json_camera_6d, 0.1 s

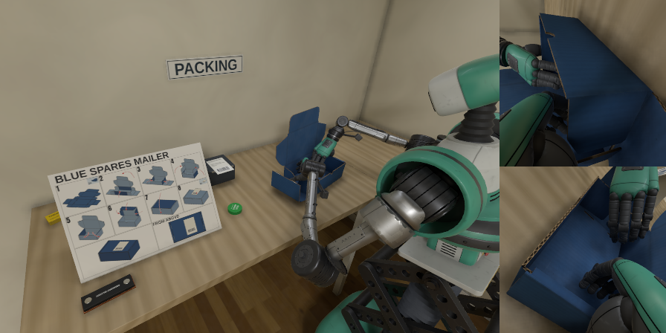R 342 4 1230, -2 80 60, -74 40 -55, 66, tips 15 6 125, 21 87 126, 4 88 125, -12 87 121, -27 86 110. L 193 46 1106, -54 31 78, -71 33 -62, 67, tips 15 -6 124, 21 -88 125, 4 -88 125, -12 -85 122, -29 -87 109. Base. Camera 1456, 3 -85 -52
{"right": {"position": [0.342, 0.004, 1.230], "rotation": [0.676, 0.457, -0.578, -0.737, 0.397, -0.548], "gripper": 0.066, "thumb": [0.015, 0.006, 0.125], "index": [0.021, 0.087, 0.126], "middle": [0.004, 0.088, 0.125], "ring": [-0.012, 0.087, 0.121], "little": [-0.027, 0.086, 0.110]}, "left": {"position": [0.193, 0.046, 1.106], "rotation": [0.450, 0.892, -0.042, -0.712, 0.330, -0.620], "gripper": 0.067, "thumb": [0.015, -0.006, 0.124], "index": [0.021, -0.088, 0.125], "middle": [0.004, -0.088, 0.125], "ring": [-0.012, -0.085, 0.122], "little": [-0.029, -0.087, 0.109]}, "base": [0.000, 0.000, 0.000]}

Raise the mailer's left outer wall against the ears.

{"right": {"position": [0.343, 0.014, 1.237], "rotation": [0.676, 0.453, -0.581, -0.737, 0.420, -0.530], "gripper": 0.059, "thumb": [0.015, 0.012, 0.125], "index": [0.021, 0.086, 0.126], "middle": [0.004, 0.086, 0.125], "ring": [-0.013, 0.083, 0.121], "little": [-0.027, 0.085, 0.109]}, "left": {"position": [0.194, 0.034, 1.096], "rotation": [0.454, 0.890, -0.045, -0.711, 0.331, -0.620], "gripper": 0.095, "thumb": [0.015, 0.010, 0.124], "index": [0.021, -0.102, 0.125], "middle": [0.004, -0.105, 0.125], "ring": [-0.012, -0.103, 0.122], "little": [-0.027, -0.100, 0.104]}, "base": [0.000, 0.000, 0.000]}
